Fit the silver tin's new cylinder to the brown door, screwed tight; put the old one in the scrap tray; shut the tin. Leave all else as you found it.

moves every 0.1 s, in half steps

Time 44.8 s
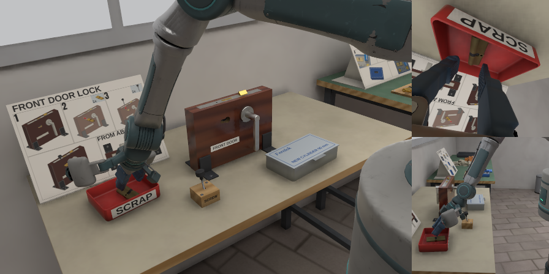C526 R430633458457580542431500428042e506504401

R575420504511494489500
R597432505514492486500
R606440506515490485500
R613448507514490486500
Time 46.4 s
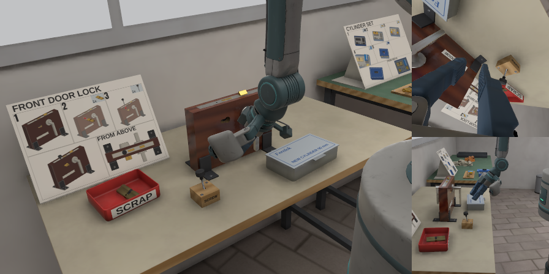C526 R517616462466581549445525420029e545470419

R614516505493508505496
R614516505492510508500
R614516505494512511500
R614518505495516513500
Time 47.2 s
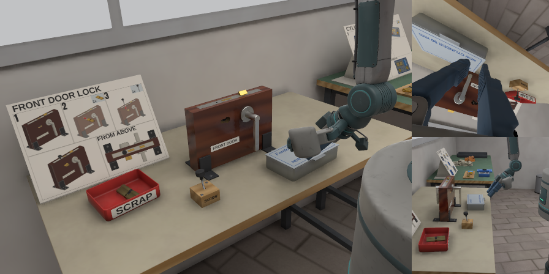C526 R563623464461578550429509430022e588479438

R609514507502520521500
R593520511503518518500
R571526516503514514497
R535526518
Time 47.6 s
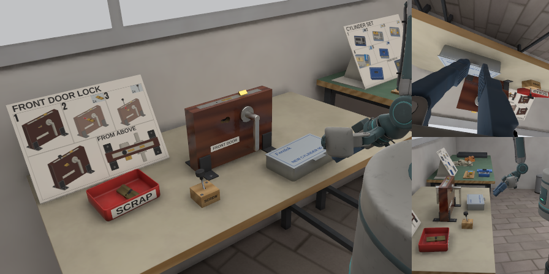C526 R582628466457571556421500439022e612488440

R508518514
R494508507
hold
R499498498
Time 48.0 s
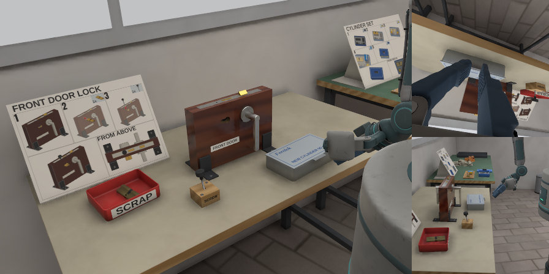C526 R583631468457571556420500440019e613491441

hold
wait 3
R498498496
R496498495
hold
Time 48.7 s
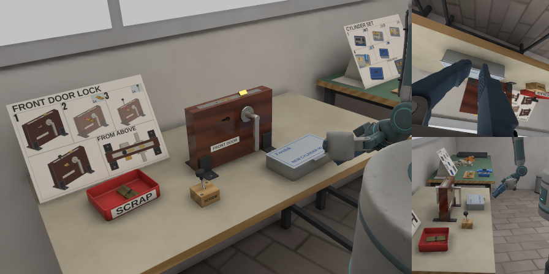C526 R583631468458571556420500440019e613491441

hold
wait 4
R495506504
R490518513
R484532524
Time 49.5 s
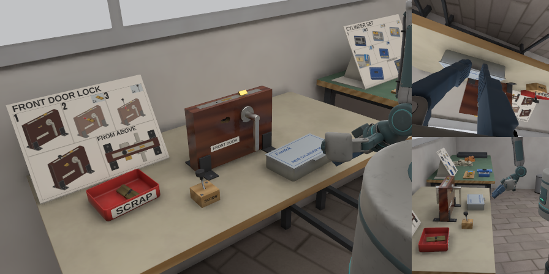C526 R582633469458571556420500440019e612493442

R479540533503502501500
R479538533
R480532530
R482520525
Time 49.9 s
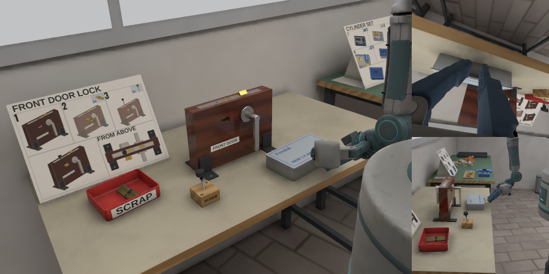C526 R578641476458570557419500441019e607501446

R483512518
R489500511
R495494504
R500484500
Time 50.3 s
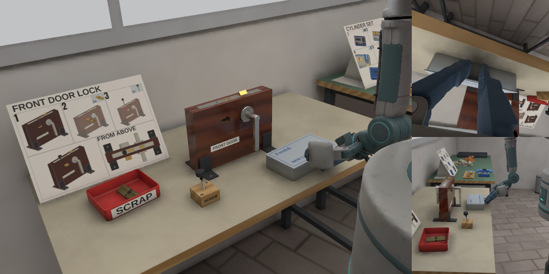C526 R576642479458570557419500441019e604503447

R499476498
R498462501
R493452505
R489438511
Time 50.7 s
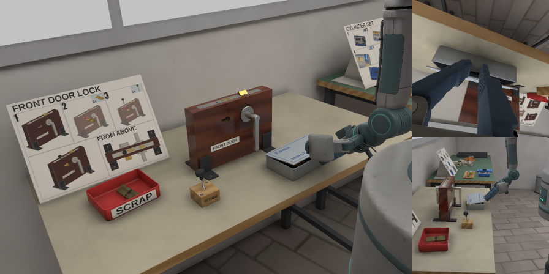C526 R576636480458570557419500441019e603496445

R484430519
R476426527
R472428533
R467436540
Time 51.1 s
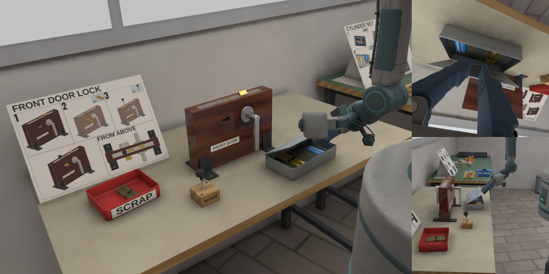C526 R572622485458570557419500441019e598483440

R464446545
R460456549
R459464552
R459474552
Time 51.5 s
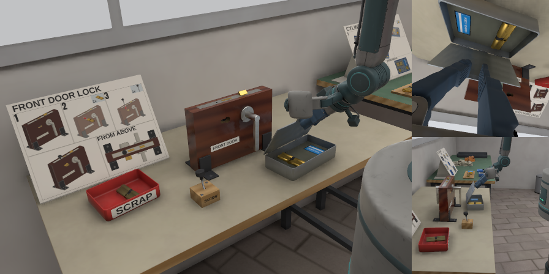C526 R564613495458570557419500441019e591476436

R461482548
R466490542
R471496536
R480500525
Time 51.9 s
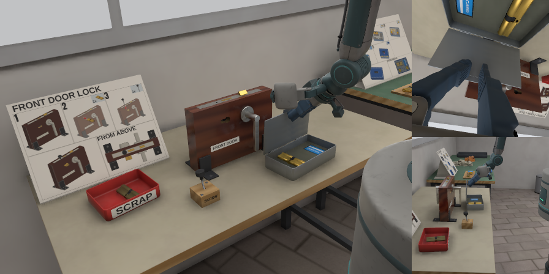C526 R557611505458570557419500441019e586476436

R486500514
hold
hold
hold
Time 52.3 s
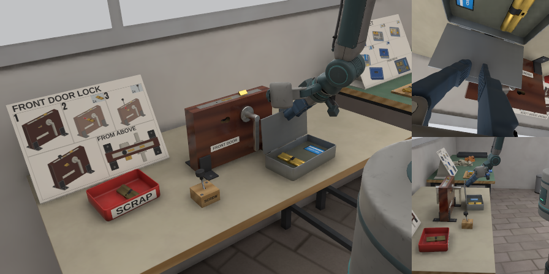C526 R555611507458570557419500441019e585477437

hold
R507498486
R514500477499500498503
R517502467498500490500
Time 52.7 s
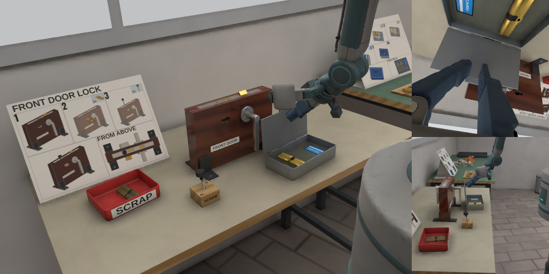C526 R558612504458571557419500441020e586477437

R515506463497502482505
R509512464492502471500
R506516467489502463504
R502516469484502461500
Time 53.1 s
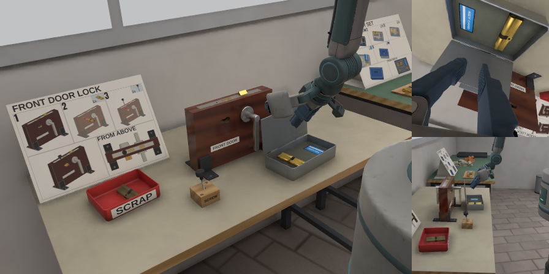C526 R559615498475581553420514441028e581473434

R502518467479502465504
R501518465473502472500
R499520461467502479504
R497520460465502482500
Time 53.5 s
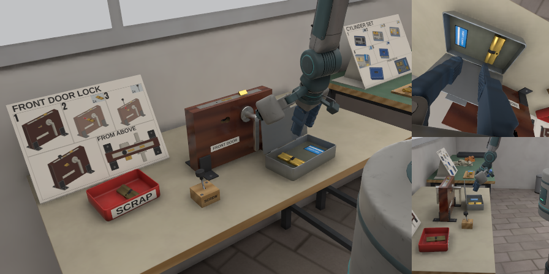C526 R559619492489591539422517440036e573472432

R497520460463502485504
R497520460463504485500
R497520462465504488503
R496520465464506496500
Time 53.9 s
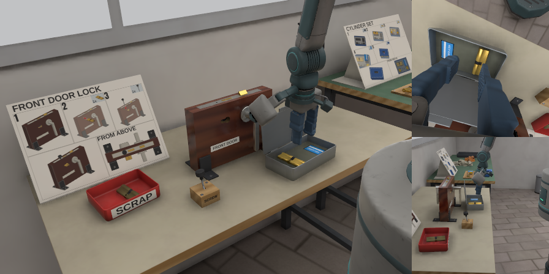C526 R558623484499599515422509438043e569475433

R495522467465506504500
R496528476475506508500
R497534482
R497528488496500502500
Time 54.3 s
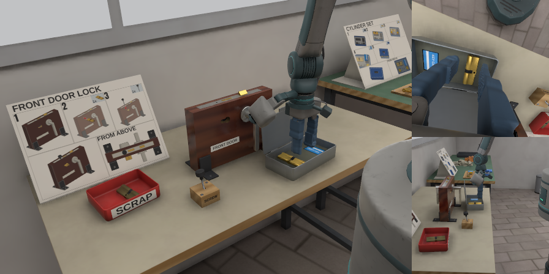C526 R558630479496600497420495441043e570481437

R499516492
R499506498
hold
hold
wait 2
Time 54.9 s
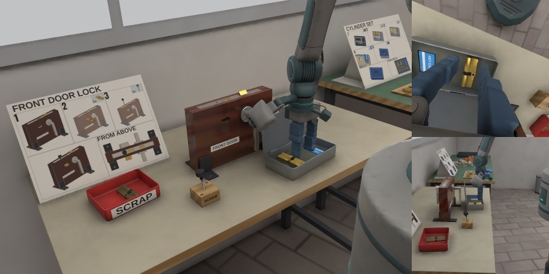C526 R557632479496600497420495440043e570483438

R499506498
R499514498
R498526501502498499500
R497532503503496501500
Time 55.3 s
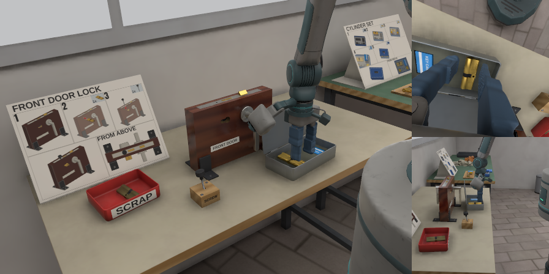C526 R557636480496600497420495440043e569486439

R498536501
R502530499500498500495
R502522499500500500500
R502512499
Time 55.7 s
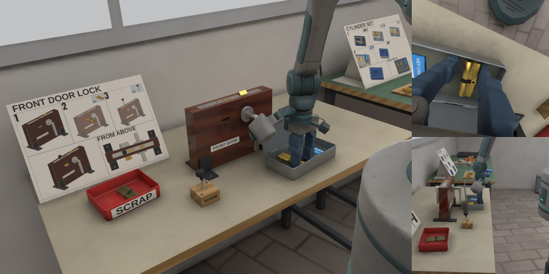C526 R557642480496600497421495439039e569492442

R502506499
hold
hold
R501498497500500500462
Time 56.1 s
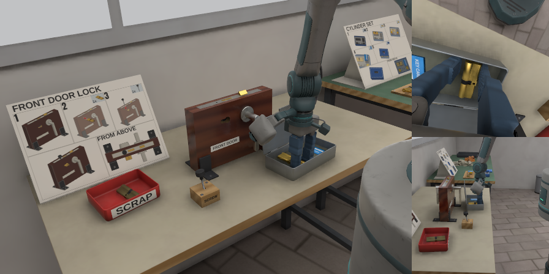C526 R558643480495600497421495439034e569492442

hold
hold
hold
R499498498
R498492496
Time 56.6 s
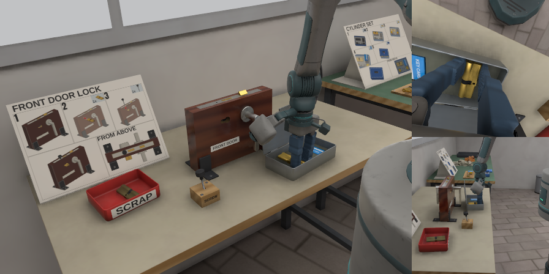C526 R558643480496600497421495439030e569492442

R498486496
R493484494
R489488489502500499500
R486494486
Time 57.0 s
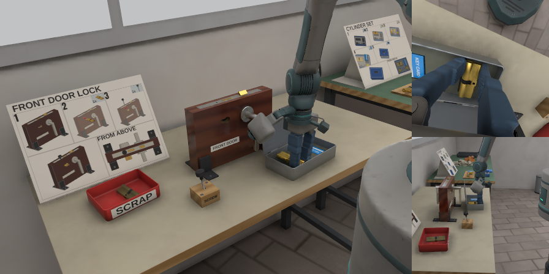C526 R556641479496600497421495439030e568491441

R486496486
R490498491
R496500495500500500510
R499500498500500500508
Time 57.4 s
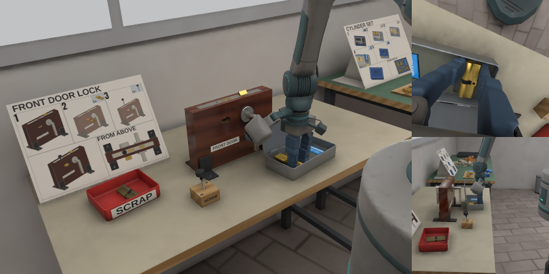C526 R555642478496600497421495439030e567491441

hold
hold
hold
R498504496
R498508496500500500462
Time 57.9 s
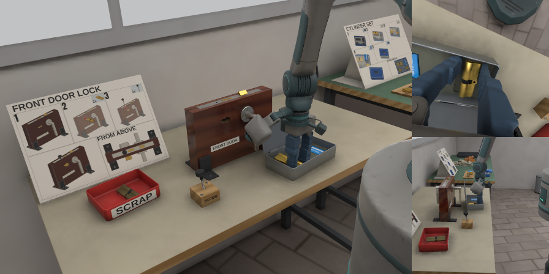C526 R555642478496600497421495439038e567491441

hold
hold
hold
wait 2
R498492496
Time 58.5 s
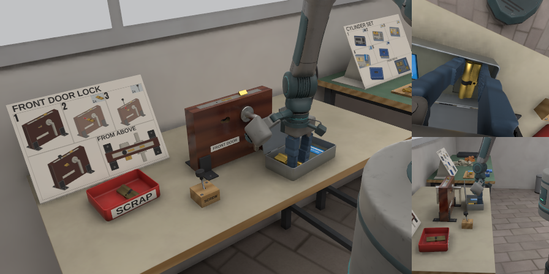C526 R554642478496600497421495439032e567492441

R498480496
R499468498
R501462497
R501470497
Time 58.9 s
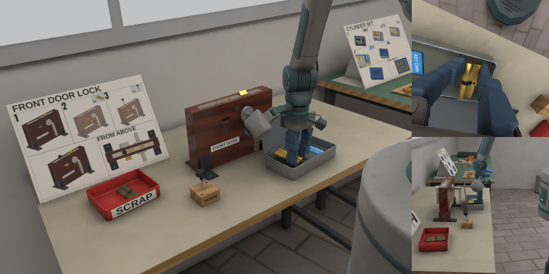C526 R554637478496600497421495439032e567488440

hold
hold
hold
R499494498503500501500
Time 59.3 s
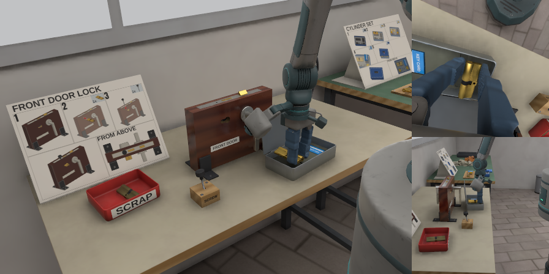C526 R554637478496600497421495439032e567487439

hold
hold
hold
R499484498
R498470496
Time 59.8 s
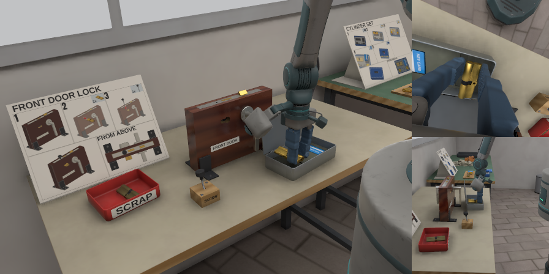C526 R554636478496600497421495439032e567486439

R493450488
R482438473499502503500
R465434452496504506500
R447438435494504507500
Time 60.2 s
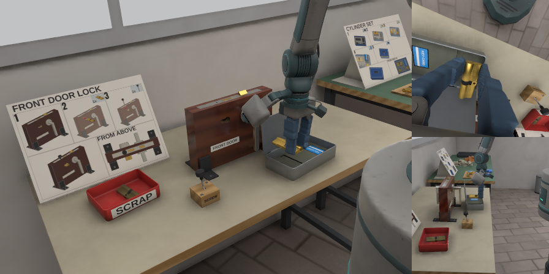C526 R551625473494600497420493440032e566476433

R428444441494506507500
R413446462493506509500
R403450490491506510500
R399454513494506511500
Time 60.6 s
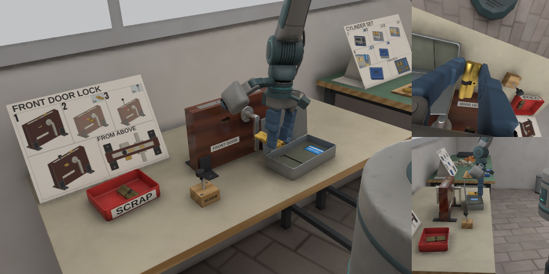C526 R535615465488599492419486444032e560469426

R407462527495506509500
R420472533497504508500
R442484537
R461492538
